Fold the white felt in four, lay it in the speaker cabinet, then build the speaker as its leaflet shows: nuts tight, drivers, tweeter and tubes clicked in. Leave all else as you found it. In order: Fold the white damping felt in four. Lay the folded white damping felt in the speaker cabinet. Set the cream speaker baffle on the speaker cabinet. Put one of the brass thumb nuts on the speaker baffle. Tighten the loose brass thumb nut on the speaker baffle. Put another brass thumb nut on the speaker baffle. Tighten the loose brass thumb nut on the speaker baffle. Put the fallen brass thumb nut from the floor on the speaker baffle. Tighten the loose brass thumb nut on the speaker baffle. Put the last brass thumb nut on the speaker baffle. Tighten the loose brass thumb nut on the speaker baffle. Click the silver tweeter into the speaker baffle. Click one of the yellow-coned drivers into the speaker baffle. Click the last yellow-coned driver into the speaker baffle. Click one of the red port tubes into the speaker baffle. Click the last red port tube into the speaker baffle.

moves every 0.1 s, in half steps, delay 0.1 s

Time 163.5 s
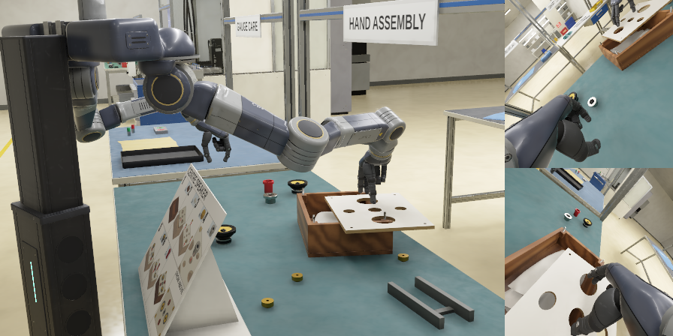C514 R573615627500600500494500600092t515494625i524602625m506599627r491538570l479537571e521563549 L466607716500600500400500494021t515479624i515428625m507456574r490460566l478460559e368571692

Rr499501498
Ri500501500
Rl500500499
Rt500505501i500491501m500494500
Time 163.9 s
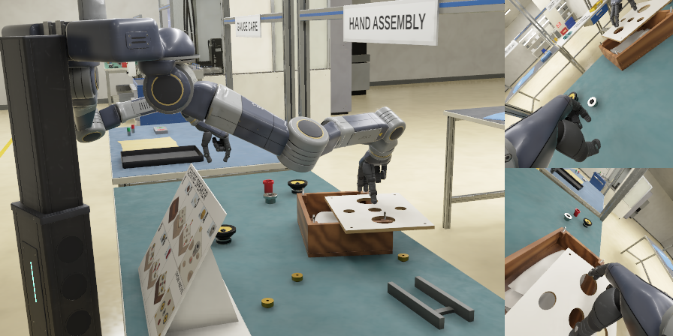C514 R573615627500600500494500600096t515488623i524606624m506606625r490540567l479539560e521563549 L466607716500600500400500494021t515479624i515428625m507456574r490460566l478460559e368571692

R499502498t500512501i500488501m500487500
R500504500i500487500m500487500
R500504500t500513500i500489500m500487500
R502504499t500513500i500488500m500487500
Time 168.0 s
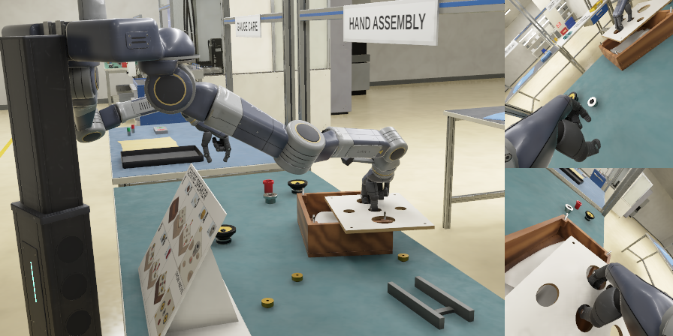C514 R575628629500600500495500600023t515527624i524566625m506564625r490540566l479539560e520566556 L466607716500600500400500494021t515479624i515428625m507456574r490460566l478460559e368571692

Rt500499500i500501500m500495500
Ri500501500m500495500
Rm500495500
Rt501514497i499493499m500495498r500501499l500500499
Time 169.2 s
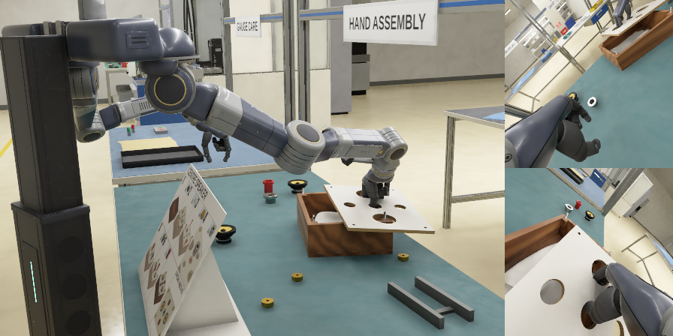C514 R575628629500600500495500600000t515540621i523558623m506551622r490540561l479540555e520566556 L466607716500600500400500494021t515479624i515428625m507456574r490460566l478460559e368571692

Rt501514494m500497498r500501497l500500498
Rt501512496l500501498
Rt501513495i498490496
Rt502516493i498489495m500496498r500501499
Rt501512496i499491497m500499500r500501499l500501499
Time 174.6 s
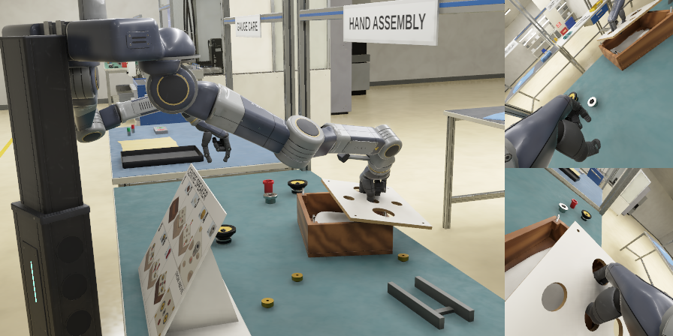C514 R575628638500600500498500600003t515536622i524557624m507552622r490543556l478542551e520565563 L466607716500600500400500494021t515479624i515428625m507456574r490460566l478460559e368571692

Rt500472501i501525500m500521502r500499504l501498506
Rt500483501i498517500m498517501r500499506l501500503
Rt500499500i498503500m499506501l500500503
Rt500505501i499496501m500502501r500498503l500500502
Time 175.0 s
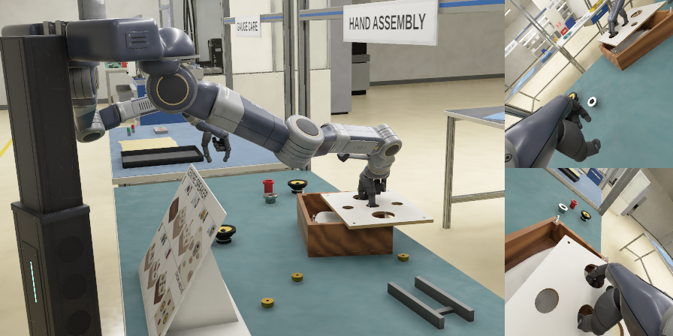C514 R575627638500600500498500600056t514510624i524583624m506578625r490541563l479540557e520565563 L466607716500600500400500494021t515479624i515428625m507456574r490460566l478460559e368571692

Rt501506501r500500502
hold
Rt500501500m500499500r500500501l501500501
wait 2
Rl500500501
hold
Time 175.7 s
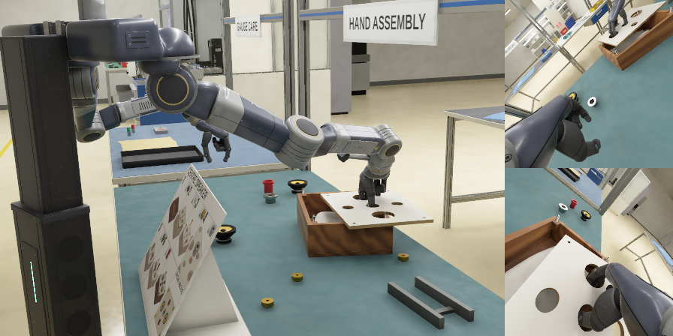C514 R575628638500600500498500600047t515516625i524578625m507578625r490540566l479540559e520565563 L466607716500600500400500494021t515479624i515428625m507456574r490460566l478460559e368571692

hold
R496494498507494500500
R498488497516488502500
R498486497516486502500
R496488498514486500500
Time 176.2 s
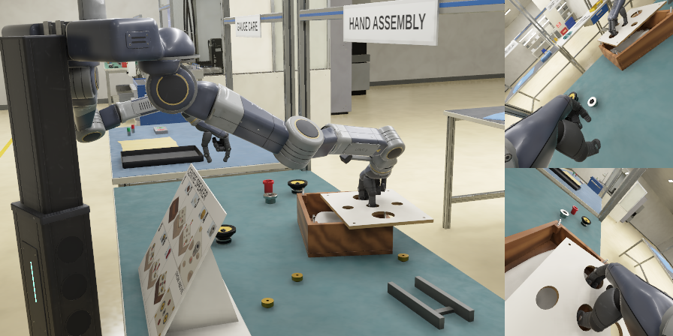C514 R575626638499600507492493599047t515516625i524578625m507578625r490540566l479540560e520565563 L466607716500600500400500494021t515479624i515428625m507456574r490460566l478460559e368571692

R496492498510490500500
hold
hold
hold
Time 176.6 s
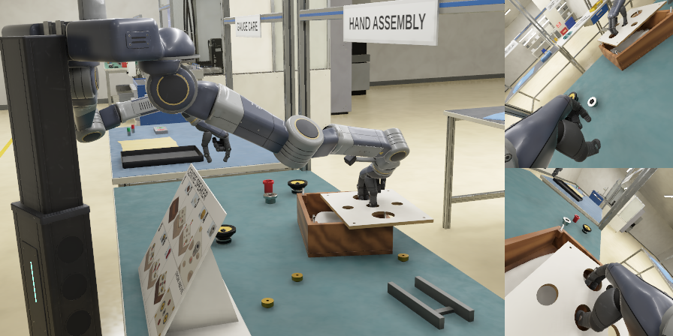C514 R575625638499599512486488598047t515516625i524578625m507578625r490540566l479540560e520565564 L466607716500600500400500494021t515479624i515428625m507456574r490460566l478460559e368571692

hold
hold
hold
R498498497
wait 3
Rt500505500i500495500m500495500
hold
Rt500505500i500495500m500495500
Rt500504500i500495500m500495500
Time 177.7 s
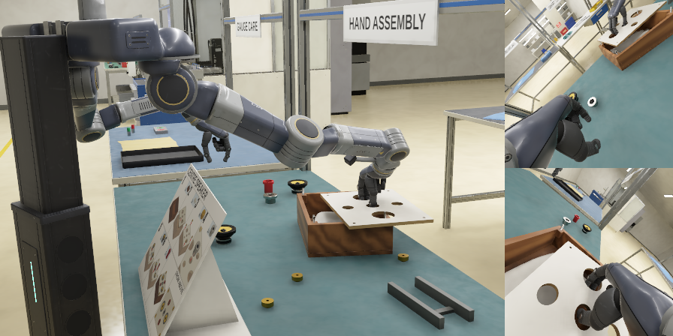C514 R575625638499599512486488598039t515520625i524574625m507574625r490540566l479540560e520565564 L466607716500600500400500494021t515479624i515428625m507456574r490460566l478460559e368571692

Rt500504500i500495500m500495500
Rt500504500i500495500m500495500
Rt500505500i500500499m499500500
Rt500506499i500497499m500497499
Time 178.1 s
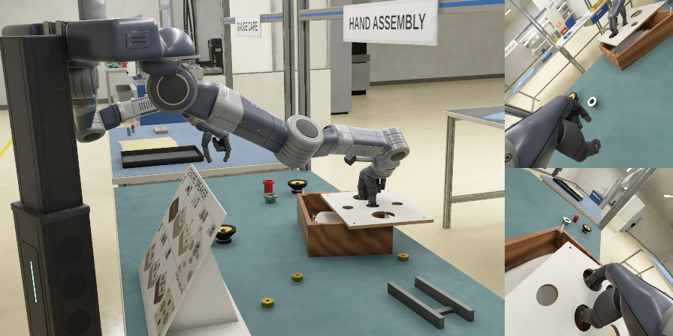C514 R575625638499599512486488598032t515523625i524570626m506570626r490540566l479540560e520565564 L466607716500600500400500494021t515479624i515428625m507456574r490460566l478460559e368571692

Rt502519495i499490498m499491497r500500498l500500498
Rt503530489i498483496m500484494r500500497
Rt503533487i498481495m499482493l501500497
Rt503534486i498481494m499481492r500500497
Rt503533487m499482493r500500497l501501498
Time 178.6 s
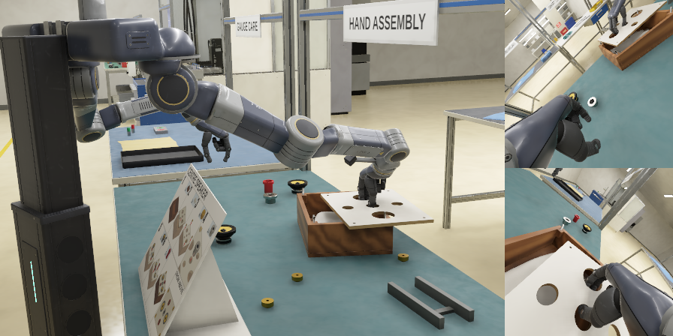C514 R575625638499599512486488598027t515526624i524568625m507569625r490540563l479540557e520565564 L466607716500600500400500494021t515479624i515428625m507456574r490460566l478460559e368571692

Rt502526491i498485496m500486495l501500498
Rt502524492i498487496m500487495r500500497l500500498
Rl500500498
Ri498487497m499487496r500501497l500500498
hold
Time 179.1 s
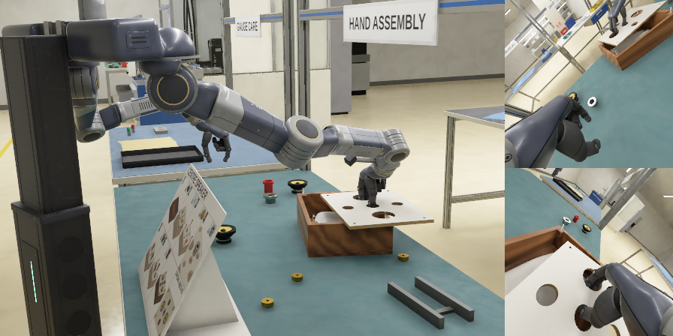C514 R575625638499599512487487598028t515525624i524568625m507568625r490540559l479540554e520565563 L466607716500600500400500494021t515479624i515428625m507456574r490460566l478460559e368571692

R496494498r500501498l500501498
R496492498
R496488498
R496486498r499501499l500501499
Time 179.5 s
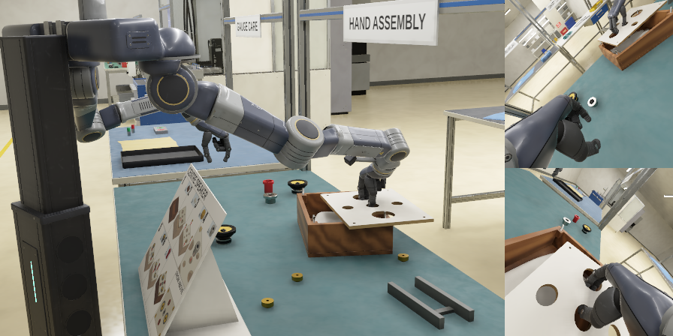C514 R575625638498599512487487598028t515525624i524568626m507568625r490541557l478541552e520565563 L466607716500600500400500494021t515479624i515428625m507456574r490460566l478460559e368571692

R497488499
Rt502526491i498486496m499487495r500501499
R497492499t503530489i498485495m499485494r500502499
Rt503533487i498483494m499483493
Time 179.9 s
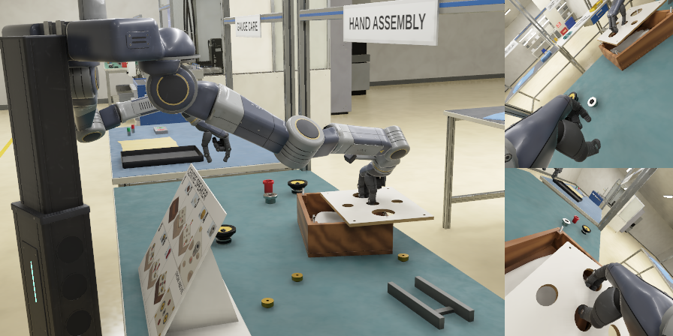C514 R575624638499599513486487598028t515525624i524568625m506568625r490542556l478542551e520565563 L466607716500600500400500494021t515479624i515428625m507456574r490460566l478460559e368571692

R498494497t503534486i498482494
hold
R496494498497500499500
R496484498
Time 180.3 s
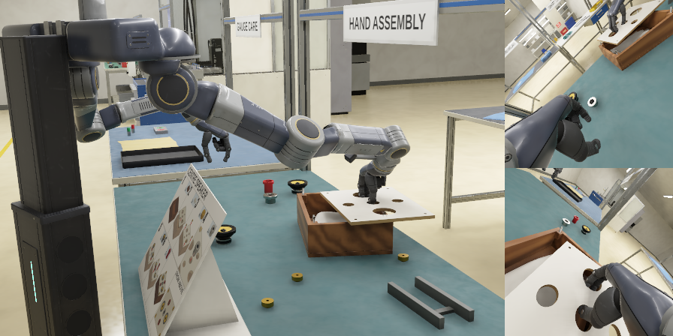C514 R575623638499599512487488598027t515526624i524567625m506568625r490543556l478542551e520565562 L466607716500600500400500494021t515479624i515428625m507456574r490460566l478460559e368571692

R496470498
R496464498
R494464499
R483474504500502500500e504496485
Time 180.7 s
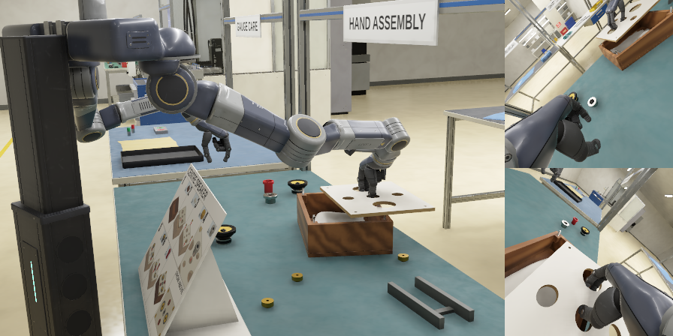C514 R575618638499599512487488598027t515526624i524567625m506568625r490543556l478542551e521564561 L466607716500600500400500494021t515479624i515428625m507456574r490460566l478460559e368571692

R471482510500506500500e499508477
R463492513500506500500e493516478
R461494514500506500500e492516481
R461498514500506500500e492516484
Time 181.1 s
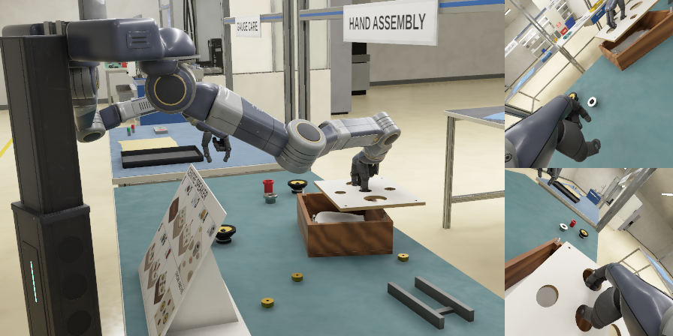C514 R569616640499599512490488599027t514526624i524567625m506568625r490543556l478542551e520566555 L466607716500600500400500494021t515479624i515428625m506456574r490460566l478460559e368571692

R461496514500506500500e491516487
R460496515500506500500e492512488
R461498514500506500500
R463500513500506500500
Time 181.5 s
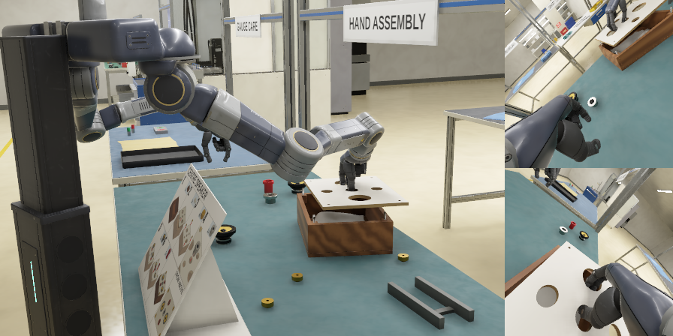C514 R561616644500599512495488599027t514526624i524567625m506568625r490543556l478542551e518569551 L466607716500600500400500494021t515479624i515428625m507456574r490460566l478460559e368571692

R466504511
R477510506500502500500
R489514502
R497508499
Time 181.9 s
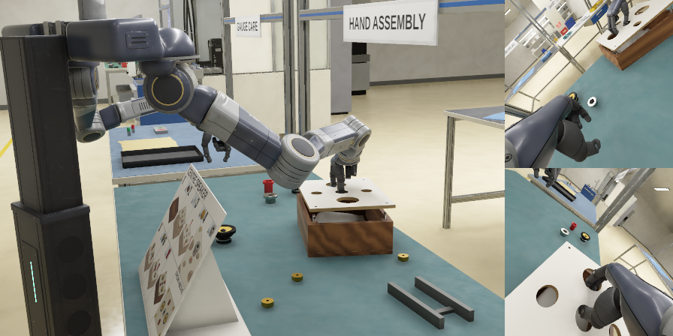C514 R555618646500599513497487599027t514526624i524567625m506568625r490543556l478542551e516573549 L466607716500600500400500494021t515479624i515428625m507456574r490460566l478460559e368571692

hold
Rt505534487m499483493
hold
hold
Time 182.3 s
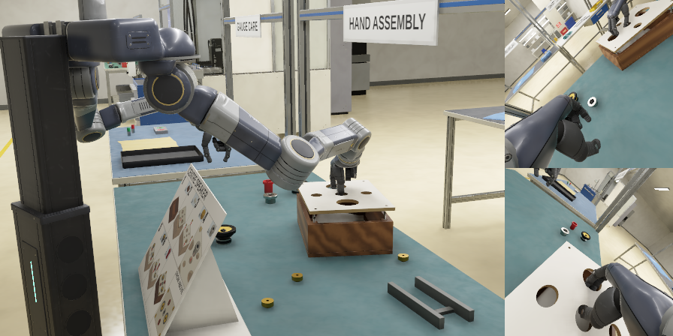C514 R555619646500599513497487599027t515526624i524567625m506568625r490543556l478542551e516573550 L466607716500600500400500494021t515479624i515428625m507456574r490460566l478460559e368571692

R497498499500504500500
R497498499502506499500
R496498498502504499500
hold
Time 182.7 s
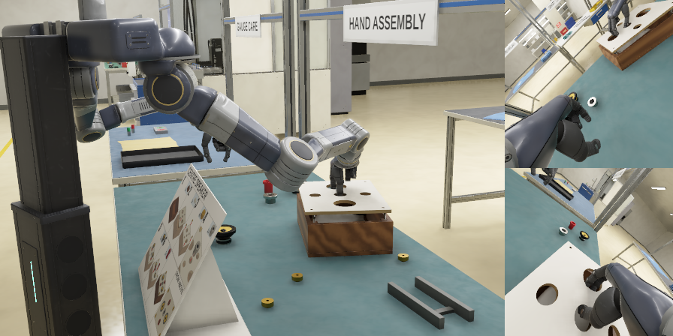C514 R555619646500599514500486599027t516525624i524567625m506567625r490543556l478542551e515574549 L466607716500600500400500494021t515479624i515428625m506456574r490460566l478460559e368571692

R499496498
hold
hold
hold
hold
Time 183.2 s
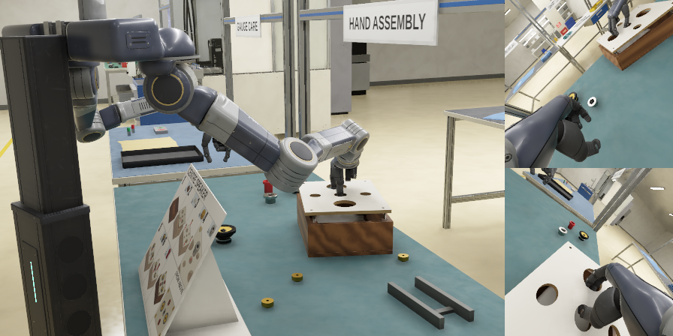C514 R555619646501599514500486599027t516525624i524567625m506567625r490543556l478542551e515574549 L466607716500600500400500494021t515479624i515428625m507456574r490460566l478460559e368571692

R499496498500498500500
hold
R499496498497496499500
hold
R498496501500498500500
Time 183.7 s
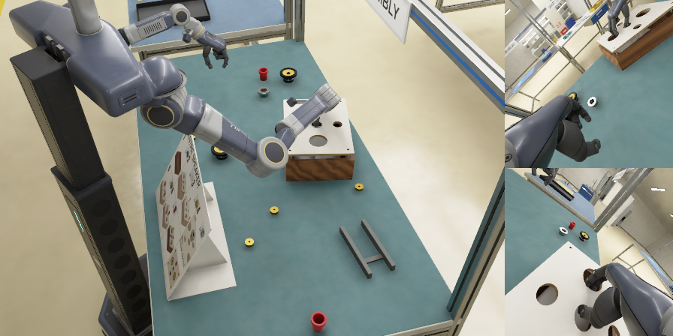C544 R536770588501599514502486599027t516525624i524567625m506567625r490543556l478542551e493725492 L449758661500600500400500498021t515479624i515428625m507456574r490460566l478460559e351722640

hold
R499496498
hold
Rt502534487
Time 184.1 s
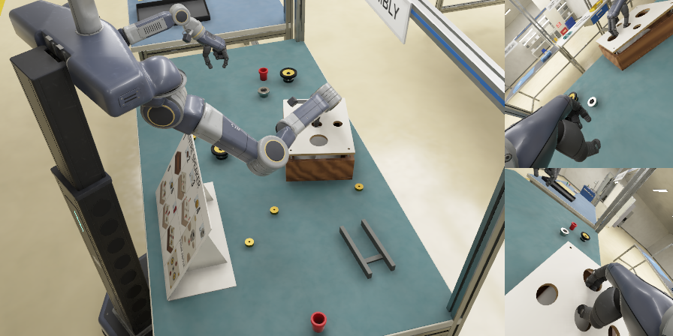C544 R536770588501599514501486599027t516525624i524567625m506567625r490543556l478542551e493725493 L449758661500600500400500498021t515479624i515428625m506456574r490460566l478460559e351722640

hold
hold
hold
R496498498497498500500
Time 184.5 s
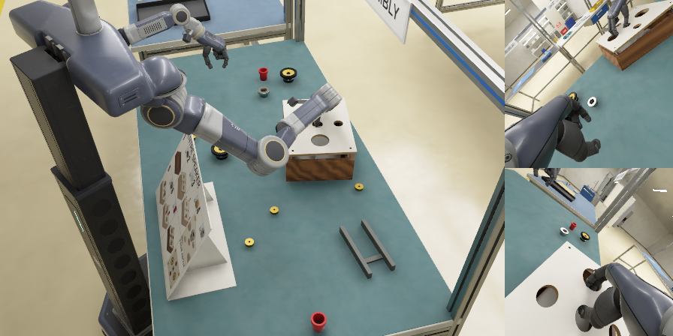C544 R537770588501599514501486599027t515525624i524567625m506568625r490543556l478542551e493725493 L449758661500600500400500498021t515479624i515428625m507456574r490460566l478460559e351722640

hold
hold
R498498497
R498500497
R498502497
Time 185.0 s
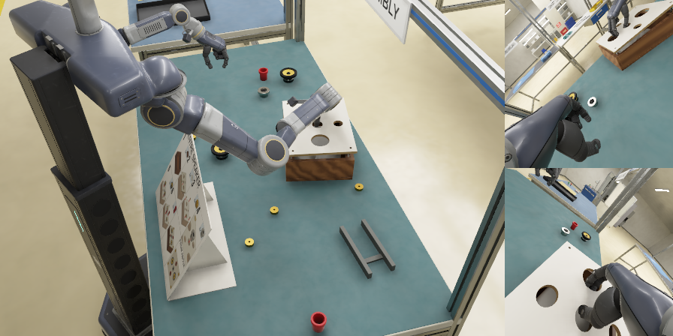C544 R536771588501599513500487599027t514525624i524567625m506568625r490543556l478542551e493724493 L449758661500600500400500498021t515479624i515428625m507456574r490460566l478460559e351722640

R497502500
R497500500
R497502500
hold
hold
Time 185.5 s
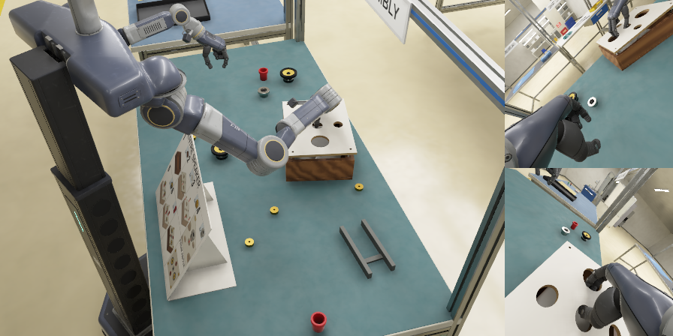C544 R536771588501599513500487599027t514525624i524567625m506567625r490543556l478542551e493725493 L449758661500600500400500498021t515479624i515428625m507456574r490460566l478460559e351722640

R499500498
R499498498
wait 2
R499498498498502501500t504534487i497483495
hold
R497498500499502498500
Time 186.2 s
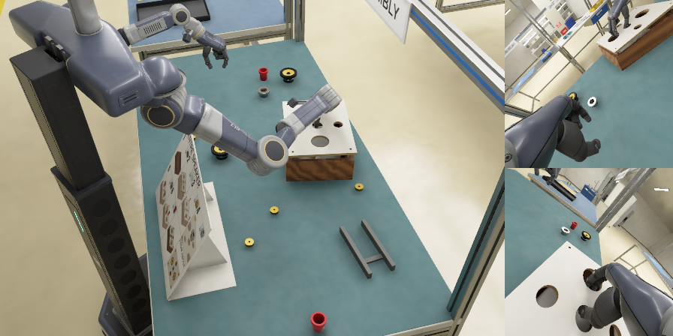C544 R536771588500599513501487599027t514525624i523567625m506567625r490543556l478542551e493725493 L449758661500600500400500498021t515479624i515428625m507456574r490460566l478460559e351722640

R497498500499502498500
hold
R499498498500502500500
hold
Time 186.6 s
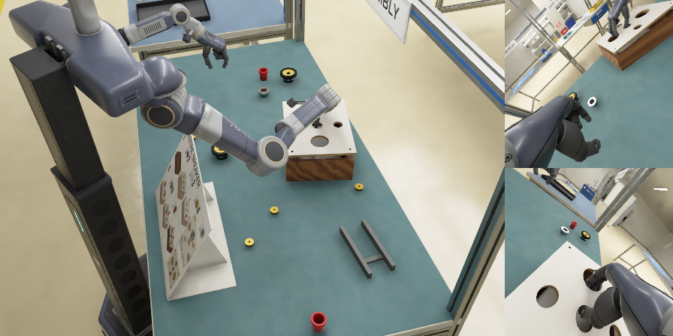C544 R536771588501599513502487599027t514525624i523567625m506567625r490543556l478542551e493725493 L449758661500600500400500498021t515479624i515428625m507456574r490460566l478460559e351722640

hold
R499498498497502500500
hold
hold
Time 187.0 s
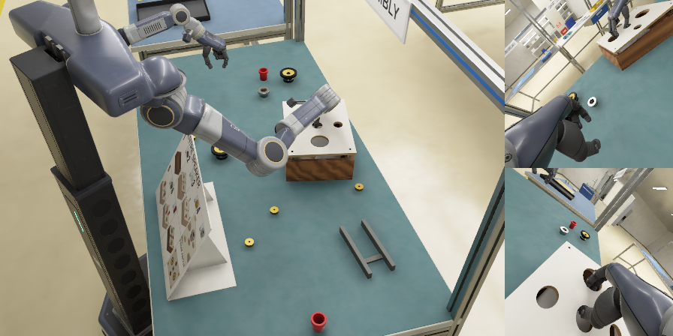C544 R536772588501599513503487599027t514525624i523567625m506567625r490543556l478542551e492725493 L449758661500600500400500498021t515479624i515428625m507456574r490460566l478460559e351722640

hold
hold
R498496497502500499500
R498498497
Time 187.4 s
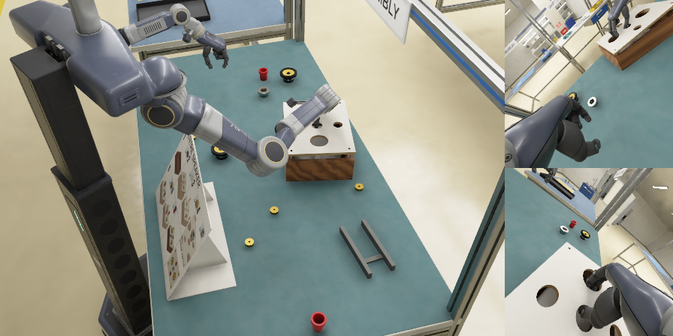C544 R536772588501599513503487599027t514526624i523567625m506567625r490543556l478542551e492725493 L449758661500600500400500498021t515479624i515428625m507456574r490460566l478460559e351722640

R498498497503500498500
R496500498503500498500
R496500498503500498500
hold
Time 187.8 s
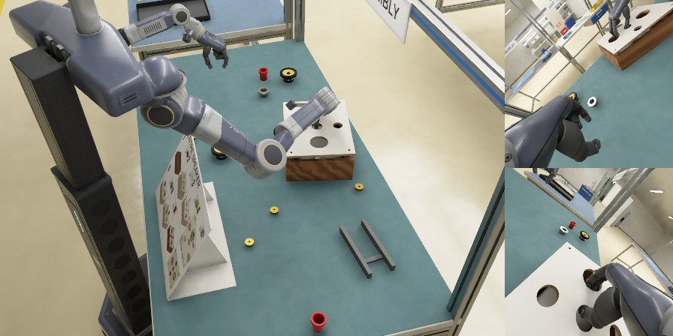C544 R536772588502599516502484599027t514526624i523567625m506567625r490543556l478542551e491727492 L449758661500600500400500498021t515479624i515428625m507456574r490460566l478460559e351722640

hold
R499498498
hold
hold
hold
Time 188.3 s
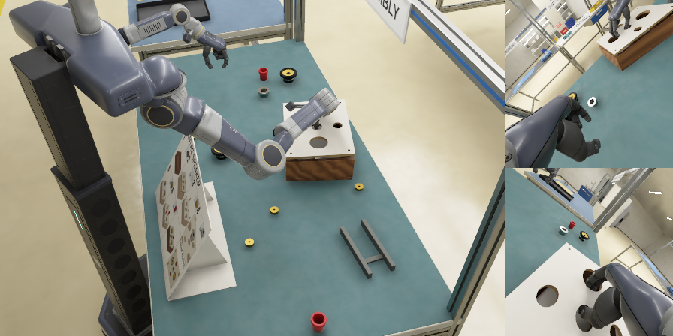C544 R536773588502599516502484599027t514526624i523567625m506567625r490543556l478542551e491727492 L449758661500600500400500498021t515479624i515428625m507456574r490460566l478460559e351722640

hold
R497500500
R497504500
R498508497501500502500e502498503
R498508497
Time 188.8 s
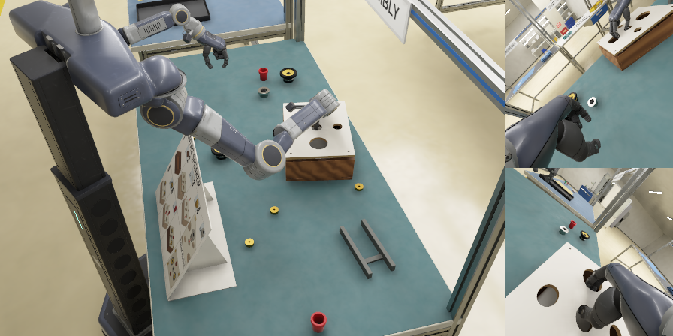C544 R536774588502599516502484599027t514526624i523567625m506567625r490543556l478542551e491728492 L449758661500600500400500498021t515479624i515428625m507456574r490460566l478460559e351722640

R499508498
R497506500498500501500
R496504498
hold
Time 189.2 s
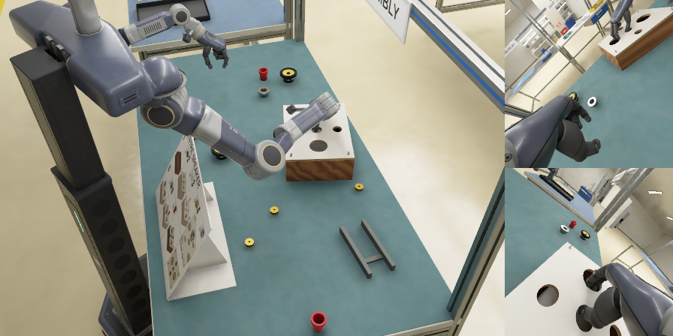C544 R536776588501599517502483599027t514526624i523567625m506567625r490543556l478542551e491728492 L449758661500600500400500498021t515479624i515428625m506456574r490460566l478460559e351722640

hold
R499496498
hold
R499498498t503526491i499487496m500487495
Rt501509498i500495499m500495499
Rt500499500i500501500m500501500
Rt500498500i500502500m500502500
Rt500497500i499503500m500503500
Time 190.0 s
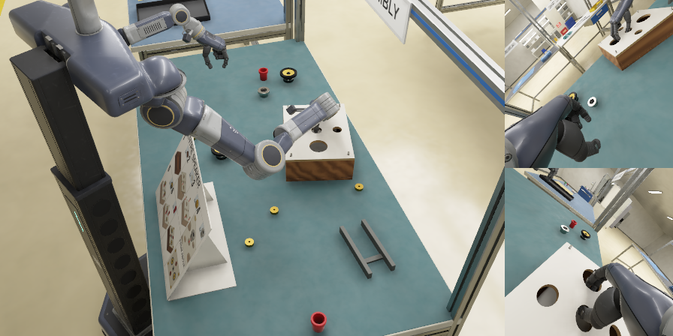C544 R536776588501599517503483599030t514523624i523568625m506569626r490543556l478542551e490728493 L449758661500600500400500498021t515479624i515428625m507456574r490460566l478460559e351722640

Rt500497500i499504500m500504500
Rt500492500i500508500m500508500r500498504l501498502
Rt501495500i501506500m500506500l500499503
Rm500503500r500498507l501498506
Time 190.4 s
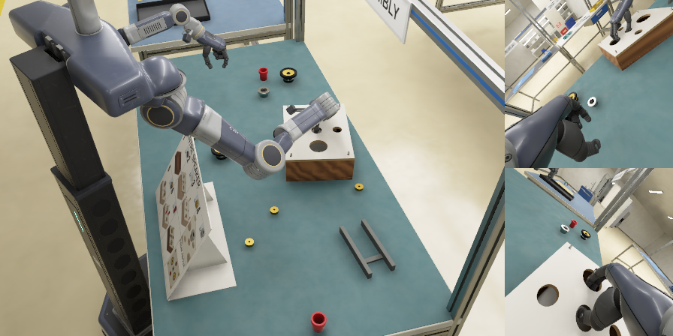C544 R536777588501599516503484599042t514518624i523575625m506575626r490542558l478541552e491728493 L449758661500600500400500498021t515479624i515428625m506456574r490460566l478460559e351722640

Rr500500504
Rr500500503l500499502
Rr500500502l500500502
Rt500501500r500500502
Rr500500502
R499496498r500500502l500500502
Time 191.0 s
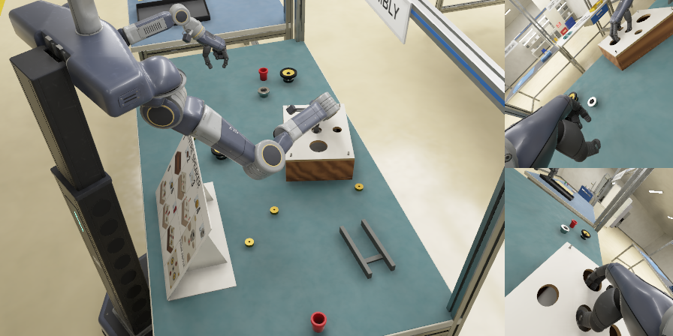C544 R536777588501599516503484599045t515517624i523577625m506576626r490541564l478539558e491728493 L449758661500600500400500498021t515479624i515428625m506456574r490460566l478460559e351722640

R499486498
R497476500r500499501
R496472498l501500500
R498470497
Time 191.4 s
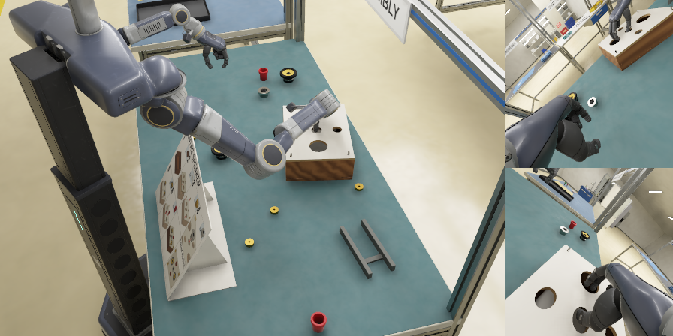C544 R536773588501599516503484599044t515517624i524577625m506576626r490540566l478539560e491727492 L449758661500600500400500498021t515479624i515428625m507456574r490460566l478460559e351722640

R499460498
R500454500
R499456498e512480496
R499464498e512482496
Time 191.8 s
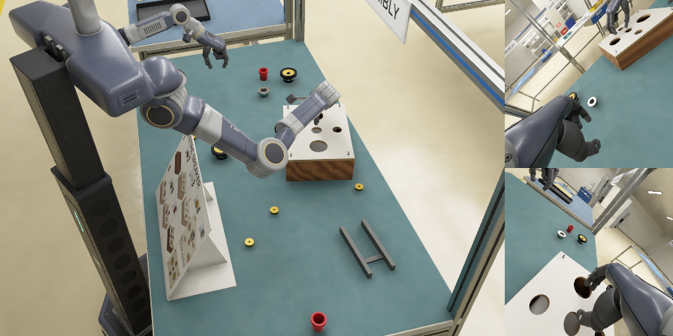C544 R536765588501599516502484599044t515517624i524577625m506576626r490540566l479539559e493725491 L449758661500600500400500498021t515479624i515428625m507456574r490460566l478460559e351722640

R497480500e507490500
Re502496503
R499498498
hold
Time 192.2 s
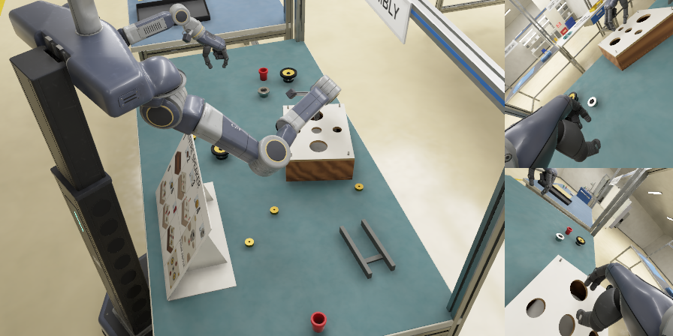C544 R536761588501599516503484599044t515517624i524577625m506576626r490540566l479539559e494722490 L449758661500600500400500498021t515479624i515428625m507456574r490460566l478460559e351722640

hold
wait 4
R511504477500508500500t500503500i500498500m500498500
R523506454498518501500t501512498i500494499m500494498r500500498l500500499
R535502430496526501500t500504500i500498500m500498500r500501500l500499500
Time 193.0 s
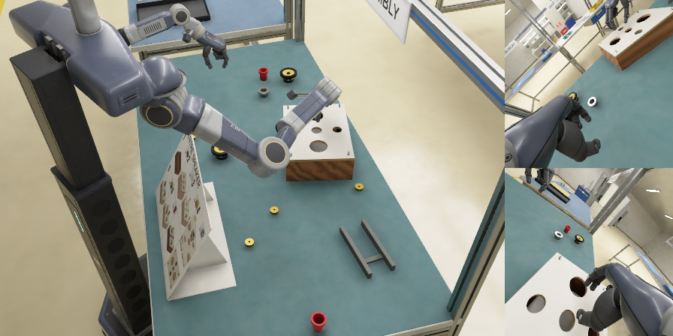C544 R538762585502599516507484598042t515519624i524576625m506575625r490540566l479539559e494723489 L449758661500600500400500498021t515479624i515428625m507456574r490460566l478460559e351722640

R544496414493532500500t501513498i500493499m500493498r500501498l500500498e491496450
R549494405492534503500t499495501i500501501m500501501r500500501l500500501e490492448
R550492402492534503500t499495501e490490453
R550496402492536503500e489492458
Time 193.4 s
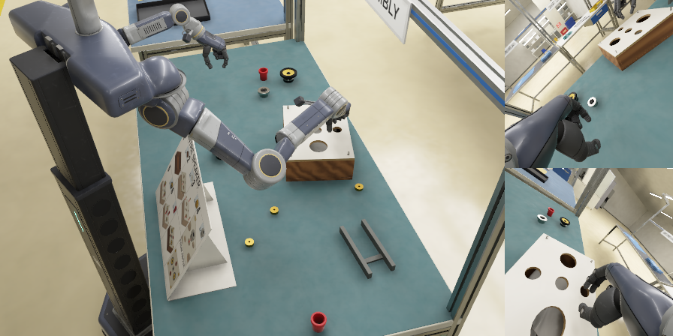C544 R548762566503599511530489595030t516526624i524571625m506571625r490540565l479539559e491723478 L449758661500600500400500498021t515479624i515428625m507456574r490460566l478460559e351722640

R551500404492536503500i500501500e489492464
R552510405492536503500e489494471
R549522407492536503500e491498477
R543546417494536505500e488508487
